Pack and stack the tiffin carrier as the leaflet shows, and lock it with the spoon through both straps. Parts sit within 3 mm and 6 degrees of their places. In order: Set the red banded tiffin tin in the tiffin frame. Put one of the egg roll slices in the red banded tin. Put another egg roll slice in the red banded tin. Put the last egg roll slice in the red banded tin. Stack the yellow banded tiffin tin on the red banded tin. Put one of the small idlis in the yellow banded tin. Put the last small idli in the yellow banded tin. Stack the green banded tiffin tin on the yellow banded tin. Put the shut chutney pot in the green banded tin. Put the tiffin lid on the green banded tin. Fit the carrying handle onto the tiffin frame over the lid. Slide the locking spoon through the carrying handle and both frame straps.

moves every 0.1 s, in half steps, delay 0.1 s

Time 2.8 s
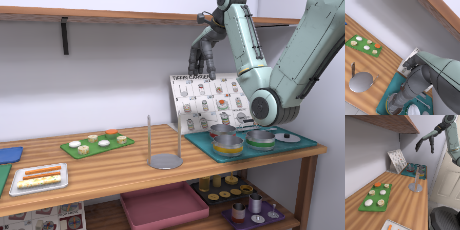C515 R525526495500600500459500591115t519487648i527625649m505626650r484626645e565539426

hold
Rt500498500i500503499m500501500
Rt500490496i500512494m500507496r500503498
Rt499481490i500522486m500514491r500512493
Rt500475483i500526480m500524483r500523485
Rt501478483m500523482r500524482
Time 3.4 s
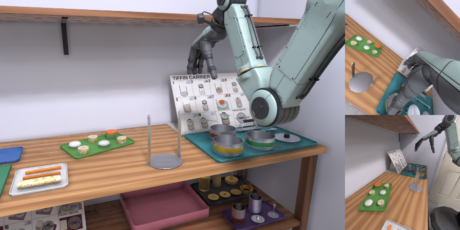C515 R525526495500600500459500591115t519474641i527640642m505635644r484633641e565539426

Rt502487488i500509490m500515487r500515487
Rt498495494i500504495m500507493r500506493
Rt499498497m500503497r500505495
Rt499500499i500499500m500499500r500501499
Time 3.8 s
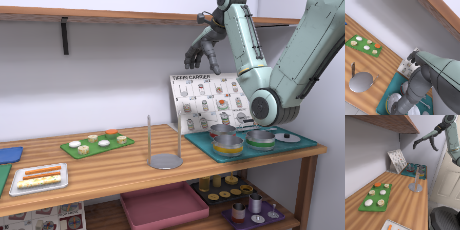C515 R525526495500600500459500591115t520457627i527654628m505654628r484652626e565539426

R507512510503500501500t501504502i500495505m500495504r500496504
R519530527508500503500t501507507i500491508m500491508r500491509
R531548543511502506500t500510510i500489510m500490510r500489510
R538562555515502509500t500512510i500489510m500489510r500488509
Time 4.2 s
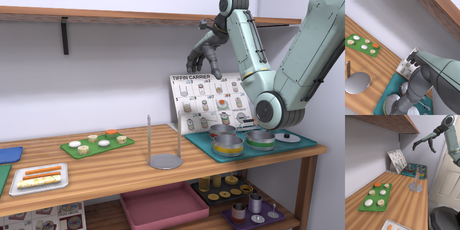C515 R528530499498600504459496591115t520461630i527648633m505649633r484648630e568541424

R540574563517502508500t500512508i500489509m500489509r500488508
R536578565516504506500i500489508m500489508r500495504
R530578565515504504500t500505503i500494504m500494504r500496503
R528580566514506502500t500503502i500496503m500495503r500497503
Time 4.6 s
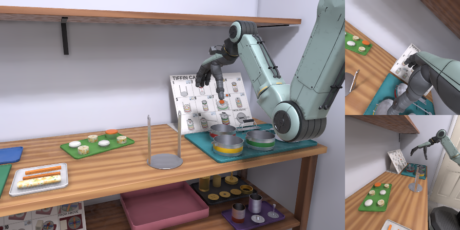C515 R536546513494599514461484591115t520475640i527635644m505636644r484637639e577546415

R530580565510504502500t500502502i500498501m500498501
R532580565505502502500t500503502m500499500
R534580564500502500500t500502499i500495501m500497500
R534580564495502498500t500497498i500500499m500499500
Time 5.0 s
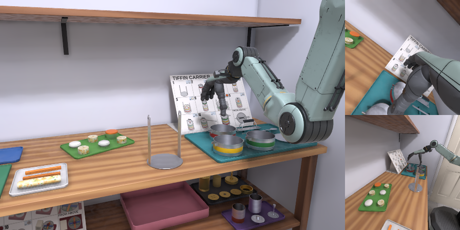C515 R543564528493598519463480591115t519478643i527632646m505633646r484634642e580546413

R533576562492500497500t500502501i500500499m500501500
R535574557489498496500t500501501i500503499m500501500
R529558544489500496500t500503502m500501500
R520536528494500496500
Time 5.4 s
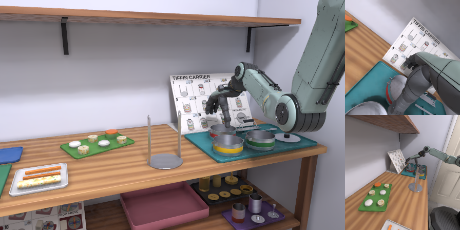C515 R550581540495599511462488592115t519480643i527632645m505633646r484634642e581543423

R509520516497500497500
R503508507
R502504504
hold
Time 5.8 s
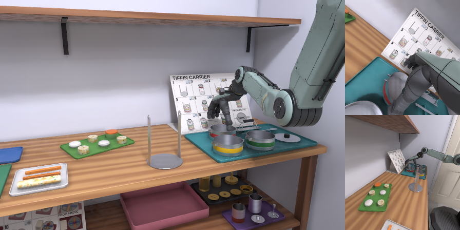C515 R552585543497600508462491592115t519480644i527633645m505633646r484634642e582541428

hold
hold
R502502499
R507510501
R513522505
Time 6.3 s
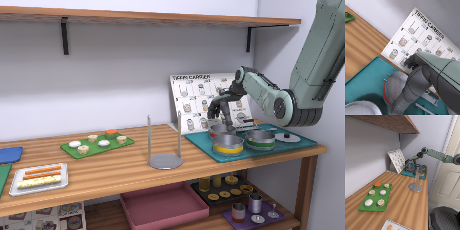C515 R552585544497600508462491592115t519480644i527633645m505633646r484634642e582541428

R511532504
R505536502
R502530499
R499520498
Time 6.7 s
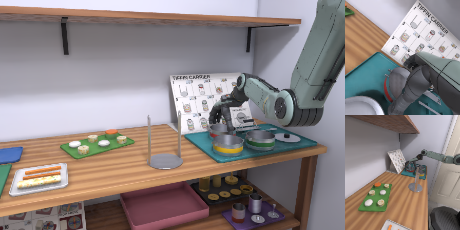C515 R554592544497600508462491592115t519480644i527632645m505633646r484634642e582541428

R499510498
R500504500
hold
hold
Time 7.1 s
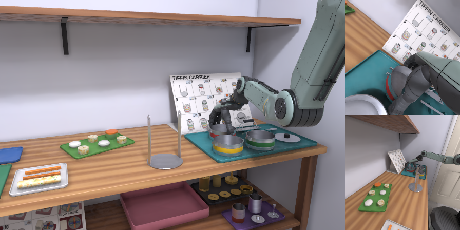C515 R554595544497600508462491592115t519480644i527632645m505633646r484634642e582541428

Rt500507503m500496502r500494502
Rt501512504m500493501r499493502
Rt501506502m499493501r498493502
Rt501506502m499493501r499493502
Rt501503501m500493501r500493502
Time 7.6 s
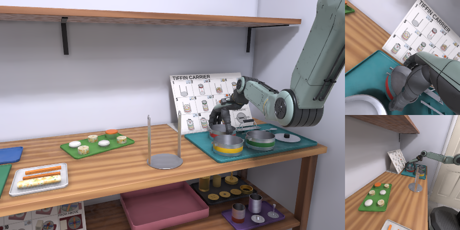C515 R554595544497600508462491592115t520489647i527632645m505627647r483627644e582541428

Rt501505502m500493501r500493501
Rt501507501m500493500r500493501
Rt502512502m500493500r500493501
Rr500493501
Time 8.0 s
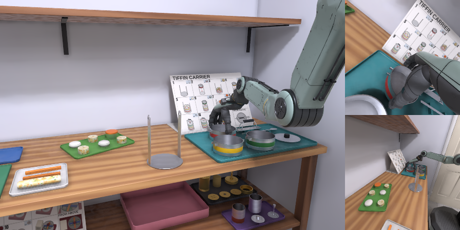C515 R554595544497600508462491592115t521491648i527632645m504622648r482619645e582541428

Rt500511502m501493501r501493501
Rt498510501
Rt497510501
R500498500
R499486498
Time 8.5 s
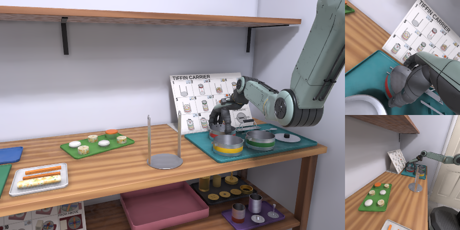C515 R554595544497600508462491592115t524493648i527632645m504621648r483616646e582541428

R496470495
R479458488500498500500
R462450475
R447442465500496500500
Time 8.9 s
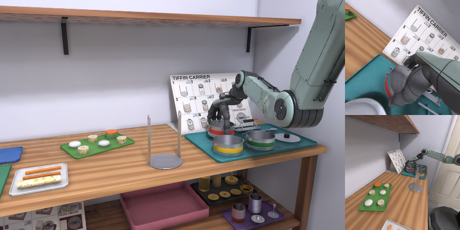C515 R551588542497600508462491592115t523493648i527632645m504622648r483616646e582541427

R438436456
R435434450498496501500
R435434449498494501500
R437434450
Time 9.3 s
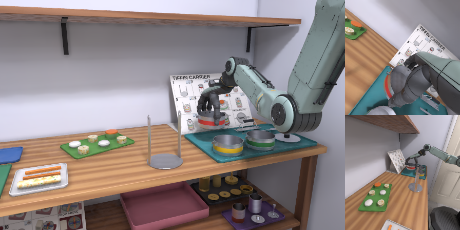C515 R538574532496600508459491591115t523493648i527632645m504622648r483616646e578543422

R438434447499496498500
R439434444
R440436442498496501500
R441436443498494501500
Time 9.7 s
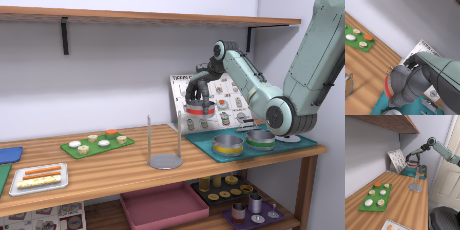C515 R524559520497600509457491590115t523493648i527632645m504622648r483616646e574544419

R440436442
R437444439498496501500
R433454436498494501500
R429470431500492500500
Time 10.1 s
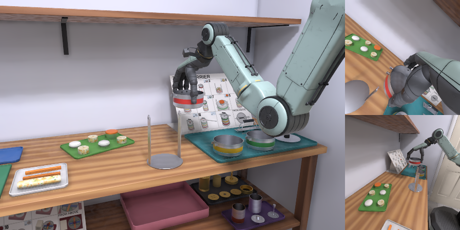C515 R513548508496600508455491589115t523493648i527632645m504622648r483616646e568543418

R430488429500492500500
R434502429497492499500
R444508435497494499500
R460508452500496500500
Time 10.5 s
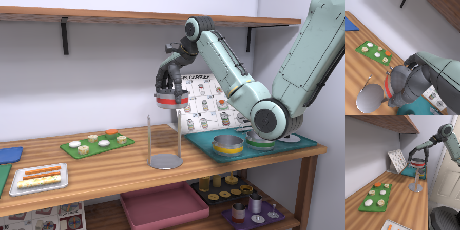C515 R496545491496600508449492586115t523493648i527632645m504622648r483616646e563543413

R478506471501496502500
R489502485
R495500494498498501500
hold
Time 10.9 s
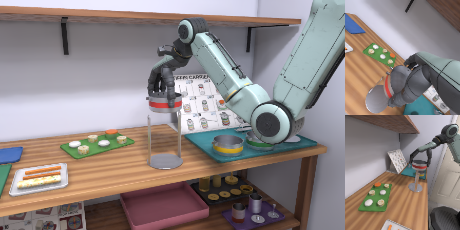C515 R491546485496600508448491585115t523493648i527632645m504622648r483616646e562544410

hold
R500500500
hold
hold
R500510500
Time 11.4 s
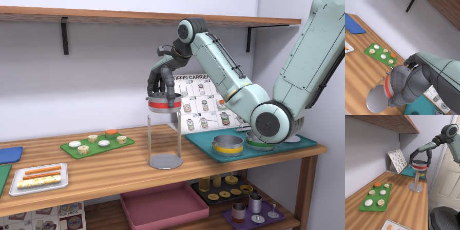C515 R491546485495600507447491584115t523493648i527632645m504622648r483616646e562544410

R500520500
R500524500
R500526500
R502534499
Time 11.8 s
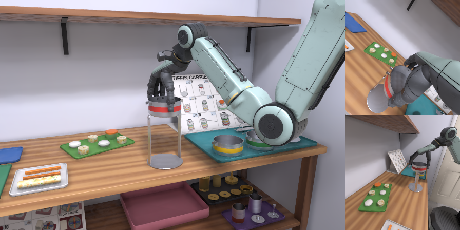C515 R491550485496600507447491584115t523493648i527632645m504622648r483616646e563545408

R500540500
R500544500
R501548497
R502560499
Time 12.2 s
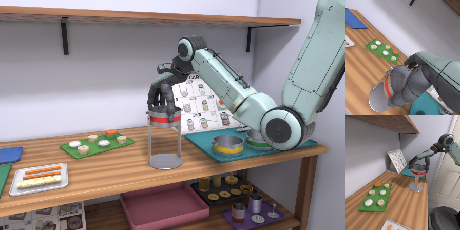C515 R491558485496600507447492584115t523493648i527632645m504622648r483616646e567546405

R500574500
R500582500
R500586500
R500584500
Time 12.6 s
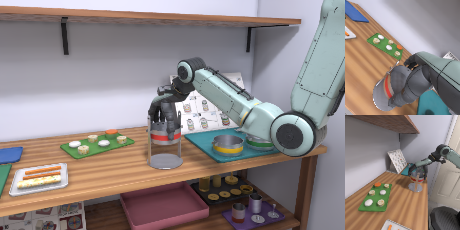C515 R491574485496600507447492584115t523493648i527632645m504622648r483616646e571548401

R502576499
R502554499
R500534500
R500522500
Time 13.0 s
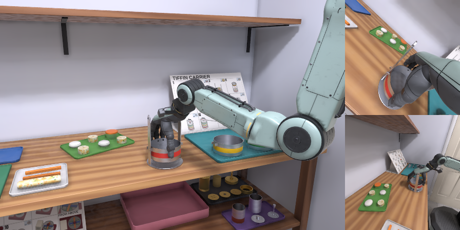C515 R491590485496600507447492584115t523493648i527632645m504622648r483616646e574549398

R500516500
R502510499
hold
R500498500
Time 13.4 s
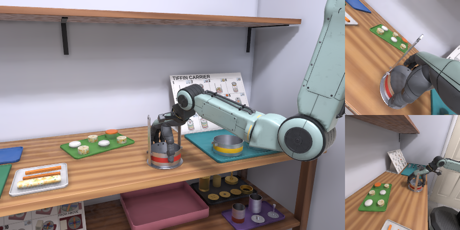C515 R491595485496600507447491584115t523493648i527632645m504622648r483616646e574549397

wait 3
Rt499505501m500496500r500497500
Rt500499500m500499500r500499500
Ri500501500m500501500r500501500
Ri500501499
Rt500500501i500502499m500502500r500502500
Rt500499500i500502498r500502500
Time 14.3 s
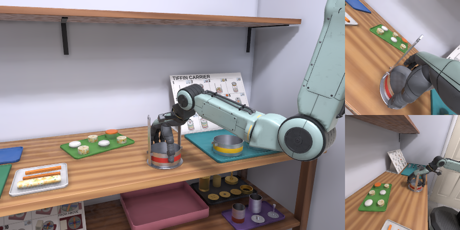C515 R491594485495600507447491584115t524491648i527633645m504623648r482617646e574549397

Rt500497500i500505496m500505500r500505500
Rt498492498m501506500r501510499
Rt497494498i500503498m501504500r501509498
Ri500500501
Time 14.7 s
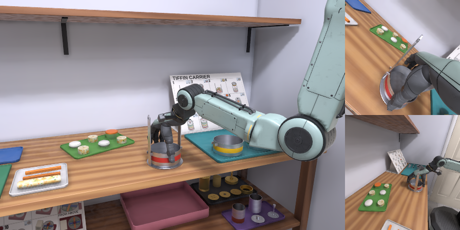C515 R491594485495600507447491584115t523487648i527637641m504627648r483623646e574549397

Rt498501500i500498502
Ri500497502
Ri500497502
Ri500497502
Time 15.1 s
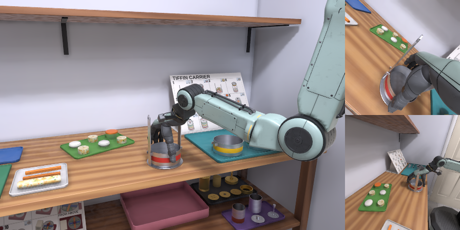C515 R491594485495600507447491584115t520485647i527636643m505629648r483628644e574549397

Ri500497502
Ri500497502
Ri500497502
R500490500i500497502
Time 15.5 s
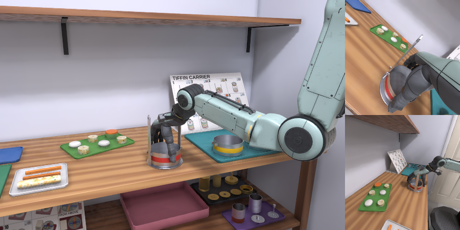C515 R491594485495600507447491584115t520485647i527633645m505629648r483628644e574549397

R500470500i500497502
R500458500i500497501
R500460500i500497501
R500472500
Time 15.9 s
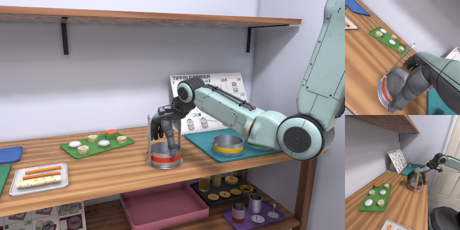C515 R491588485495600508447491584115t520485647i527629647m505629648r483628644e574549398

R500484500
hold
hold
R500500500
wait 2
Rm500498501
Ri498500500m500482500r500490501
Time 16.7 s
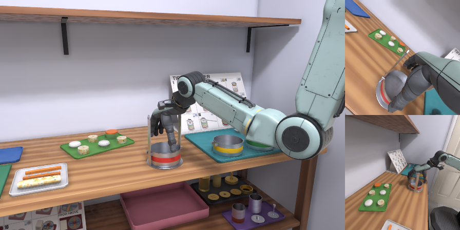C515 R491585485496600507447491584115t520485647i527628648m505629648r483628644e573549398

Rt499501501i495499501m500446485r500461497
Rt499502501i493498501m502431457r502428470
Rm503448447r503433440
Rm502477462r504461445
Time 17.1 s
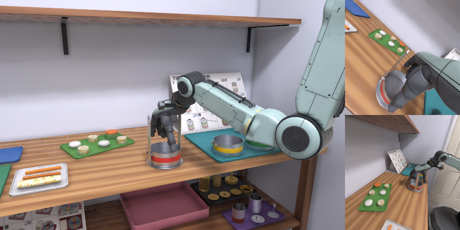C515 R491585485495600507447491584091t519486647i521627648m506565621r483569630e573549398

Rt500501500m501494485
Rm500498492r500498491
Rr500501494
R500494500t500506501i500498501
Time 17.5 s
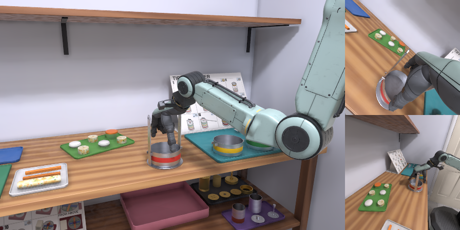C515 R491585485495600507447491584082t519487647i520624649m508553592r486547584e573549398

R500468500t500510501i499494501
R500444500t500512501i499491501
R500436500t500512500i500490500
R503438501502500499500t500511500i500490500
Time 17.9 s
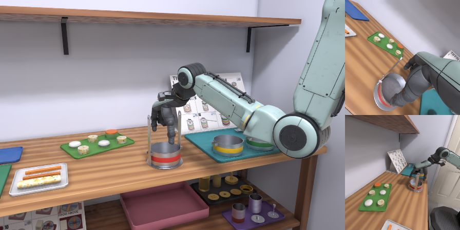C515 R491578485495600508447491585069t520497649i519617650m508553590r486548580e572548399

R516448506506498499500t500511500i500490500
R532456512512494501500t500511500i500490500
R554448517518490501500t500511500i500489500
R569440526524486500500t500511500i500489500
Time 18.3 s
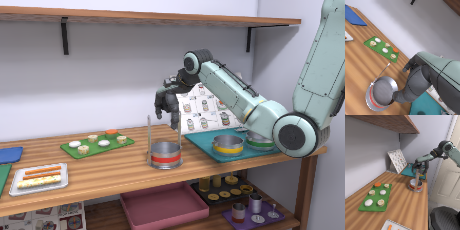C515 R496565487494599514445485582047t520512649i519603650m508553590r486548580e573548400

R570452543526484499500t500510500i500489500
R562472559523484496500t500498500i500499500
R553496577521484493500t500507499i501491499m500500498r500500498
R542514593517486490500t500499500i500498500m501500500r500500499
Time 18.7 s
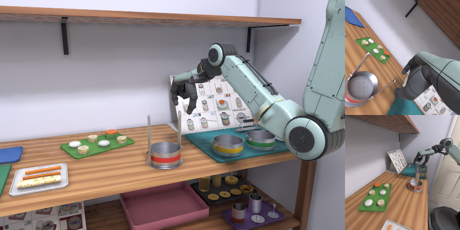C515 R511555498493595531435472570035t519519649i519594650m508553590r486548580e578549398

R534524599513490490500t500503500i500495500
R526528600511492491500t500503500i500497500m500500501
R522530600508494490500t501515498i502485498m500500497r500500498
R516530598508496490500t500500501i500499500m499500500r500500501
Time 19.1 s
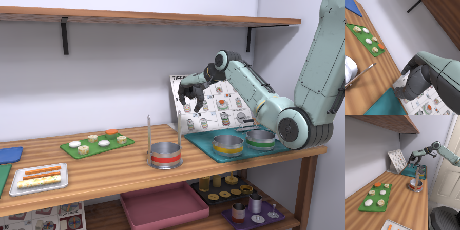C515 R518561521498592539427471562027t519524648i520588650m508552590r486548579e577548407

R515530594507496492500t500501500i500499500r500500501
R514528584506498493500t499494501i498507501m500500502
R511522563504498494500
R508514541503498497500t500498500i499503500
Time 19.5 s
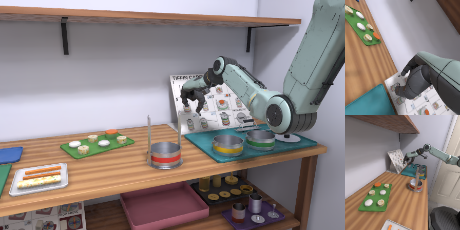C515 R522567541502590543424474559024t519526649i520586650m508552590r486548580e575543421

R504506518
hold
hold
hold
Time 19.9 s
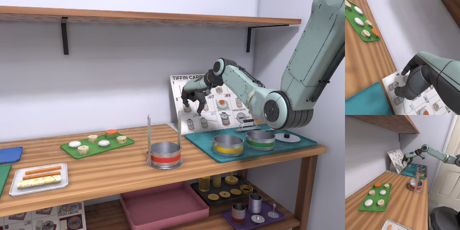C515 R523568544503590544423474558026t519525648i519588650m508552590r486548580e574541425

hold
B500500505
B500500512
B500500520
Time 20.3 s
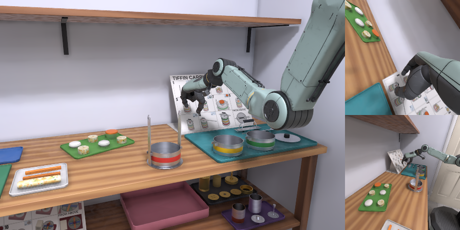C515 R521568544502590544422474557027t519525648i519588650m508552590r486548580e574541425

R497500499 B500500528
B500500535
R497500499 B500500541
B500500546
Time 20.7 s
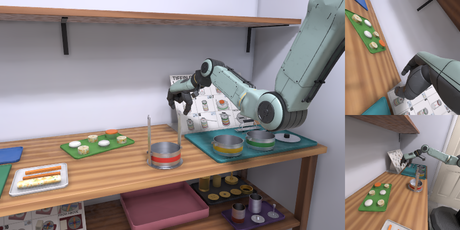C515 R505568536498590544417474550027t519524648i519588650m508552590r486548580e569541423

B500500552
R499498498 B500500557
B500500560
R497500499 B500500563
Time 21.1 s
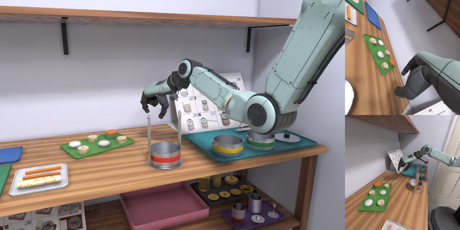C515 R481568521492590543411474538027t519524648i519588650m508552590r486548580e560541418

B500500565
B500500565
B500500565
B500500565
